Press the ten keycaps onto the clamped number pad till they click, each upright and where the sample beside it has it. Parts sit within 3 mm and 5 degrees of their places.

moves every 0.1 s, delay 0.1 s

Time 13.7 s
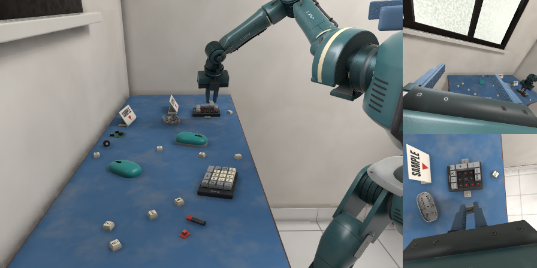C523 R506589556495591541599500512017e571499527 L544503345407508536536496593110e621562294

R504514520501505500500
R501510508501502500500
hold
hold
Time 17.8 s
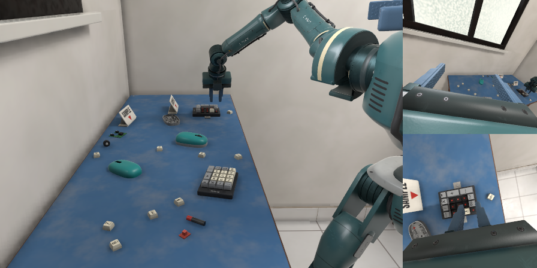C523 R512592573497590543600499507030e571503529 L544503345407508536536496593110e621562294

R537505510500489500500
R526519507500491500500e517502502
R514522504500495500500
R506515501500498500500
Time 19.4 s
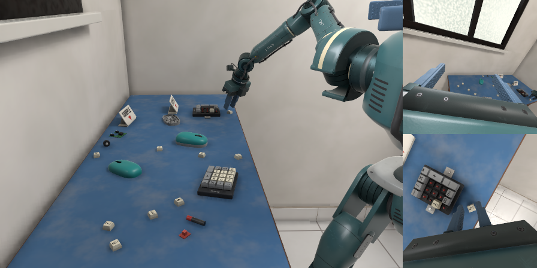C523 R525603578473592529572500569025e592507533 L544503345407508537536496593110e620562294

R499507500500488499497
R499507499
R500505500
R500503500500500500497
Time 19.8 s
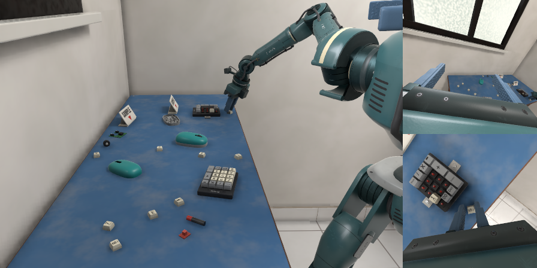C523 R525606578469592524561500579022e596513535 L544503345407508536536496593110e621562294

R500502500
R500501500500500500497
hold
hold
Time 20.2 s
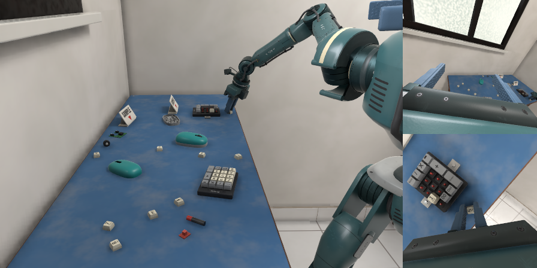C523 R525607578469592524561500579017e596514535 L544503345407508536536496593110e621562294

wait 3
R500492500500501500500
R499483500500503500500
R496472500500511500500
R492466500500520500500
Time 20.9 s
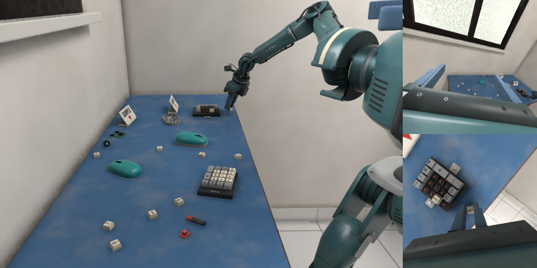C523 R525603578470592525563500578017e596512534 L544503345407508536536496593110e620562294

R486467499500527500500e478474491
R479473497500531500500
R472486496500533500500
R467499495500532500500
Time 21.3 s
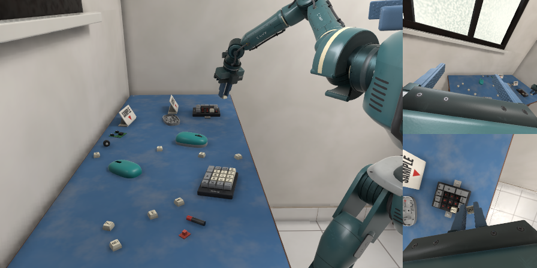C523 R517589577483592535589500545017e587501530 L545503345407508536536496593110e621562294

R466510495500529500500
R469516495500525500500
R479517496500517500500
R489515498500509501500
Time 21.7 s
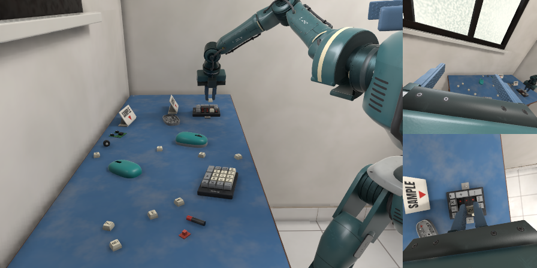C523 R504593575498592538600500506017e567505529 L544503345407508536536496593110e621562294

R496508499
R499503500
hold
hold
R500503502
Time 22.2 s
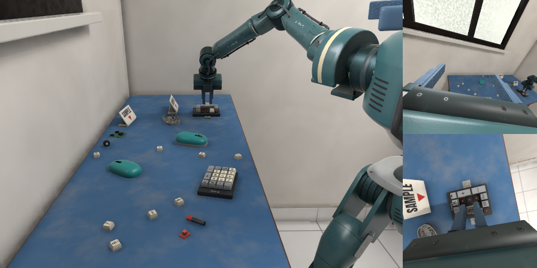C523 R502596574499592538600501501017e563508529 L544503345407508536536496593110e621562294

R499506504
R499508504
R500508502
R501507500
